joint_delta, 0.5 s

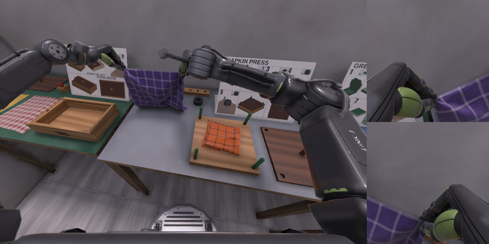R joints 92 23 -80 99 31 -74 91, 614 10 256, 48 29 -83, 88 -14 46, 0, tips 13 38 125, 21 48 125, 4 48 126, -13 47 122, -28 49 109. L joints 94 58 -82 79 104 -35 5, 656 279 260, 36 -43 -83, -87 18 -47, 0, tips 12 -41 125, 21 -49 125, 4 -47 126, -12 -47 122, -27 -49 110. Torso joints 332. Base. Head 0 48. Camera 102 2 503, 67 0 -74, 0 -100 0

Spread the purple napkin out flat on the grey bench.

R437519454651456439552500t503514495i500493498m500496498r500500500l500500500 L434633470668519545435500t504486495i499507497m501503498r500500500l500499500
